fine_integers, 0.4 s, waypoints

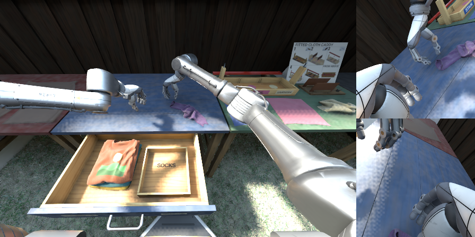R 757 45 866, -9 -7 -99, 37 92 -9, 32, tips 15 26 134, 25 75 135, 7 75 135, -11 75 132. L 622 202 908, 10 -4 -99, -93 36 -10, 35, tips 14 -25 135, 25 -76 136, 6 -76 135, -12 -77 132. Base. Head 0 45. Camera 138 2 1301, 70 0 -71, 0 -100 0
75665,4517,86606,-5821,-30107,1240,3216,1460,2645,13414,2491,7493,13540,656,7469,13524,-1113,7538,13158,62240,20160,90810,-17410,25432,-1360,3511,1432,-2500,13458,2517,-7625,13555,644,-7636,13527,-1176,-7707,13152,0,0,0,17,7855

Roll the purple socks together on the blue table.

72119,-788,88481,-6822,-30123,-5,3394,1456,2471,13413,2491,7593,13540,657,7569,13524,-1114,7673,13159,62227,20104,90831,-17407,25427,-1353,3520,1445,-2479,13460,2515,-7630,13553,642,-7641,13523,-1173,-7712,13148,-13,6,0,-11,7843
